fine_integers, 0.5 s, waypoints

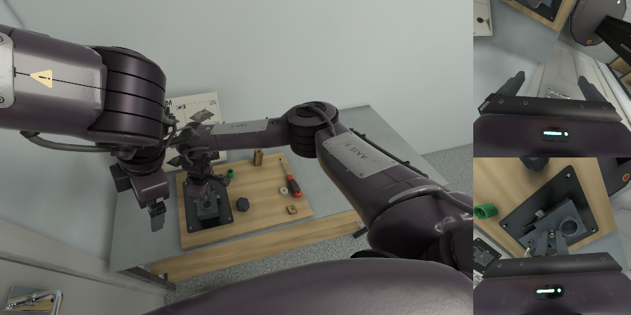R 486 -9 84, 0 0 -100, -85 52 0, 14. L 354 102 373, -2 28 -96, -95 -30 -6, 110. Base. Head -17 52. Camera 128 -21 751, 58 -18 -79, -29 -96 0
48628,-923,8435,-15309,27405,-26,1416,35373,10191,37278,-23548,17121,2766,11000,0,0,0,-2904,9126

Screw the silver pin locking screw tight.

48649,-975,8456,-26988,16060,31,1416,35382,10182,37272,-23540,17117,2773,11000,-2,1,1,-2899,9125
